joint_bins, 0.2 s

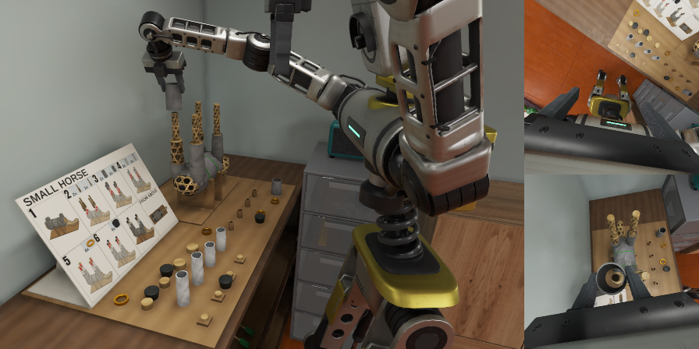R joints 117 32 -119 39 -97 106 99, 547 -473 438, -11 -52 -85, -98 22 0, 47. L joints 154 22 -100 91 -30 104 -109, 274 56 582, 0 0 -100, 0 -100 0, 110. Torso joints 465. Base. Camera 333 674 648, -6 -92 -40, -100 5 3

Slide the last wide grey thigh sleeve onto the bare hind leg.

124 128 127 128 128 126 129 103 128 128 128 128 128 128 128 255 128 128 128 128
